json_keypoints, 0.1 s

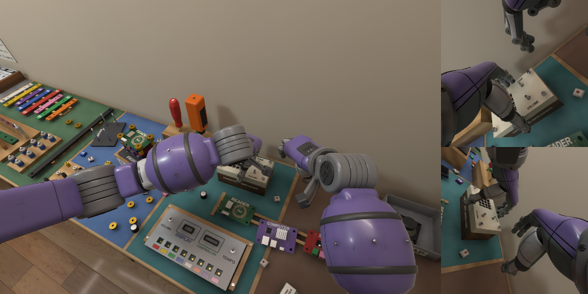R 604 -155 116, 35 1 -94, 58 79 22, 68, tips 15 5 124, 24 88 126, 6 88 126, -10 40 66. L 589 -28 72, 2 14 -99, -100 0 -2, 92, tips 15 7 125, 21 -100 125, 4 -100 125, -13 -101 122. Base. Camera 182 -197 630, 58 36 -74, 45 -89 -7
{"right": {"points": [562.1, -156.6, 228.9, 578.2, -189.8, 106.5, 629.1, -120.3, 126.1], "thumb": [15.0, 4.9, 124.2], "index": [24.1, 88.0, 125.5], "middle": [6.4, 88.4, 125.6], "ring": [-9.7, 40.1, 65.9]}, "left": {"points": [586.8, -45.5, 190.4, 532.9, -28.1, 70.8, 644.7, -28.2, 72.6], "thumb": [15.2, 6.7, 124.5], "index": [21.3, -100.1, 125.5], "middle": [4.3, -100.1, 125.1], "ring": [-12.9, -100.7, 121.6]}, "base": [0.0, 0.0, 0.000]}

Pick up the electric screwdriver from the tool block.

{"right": {"points": [562.0, -156.5, 229.0, 578.0, -189.9, 106.6, 629.0, -120.2, 126.3], "thumb": [15.0, 4.3, 124.2], "index": [24.1, 88.2, 125.5], "middle": [6.4, 88.5, 125.6], "ring": [-9.7, 40.1, 66.0]}, "left": {"points": [586.3, -44.4, 213.6, 531.0, -24.7, 93.9, 646.9, -27.3, 96.1], "thumb": [15.2, 12.1, 123.0], "index": [21.3, -105.9, 124.5], "middle": [4.1, -106.0, 125.1], "ring": [-12.9, -106.5, 121.5]}, "base": [0.0, 0.1, 0.000]}
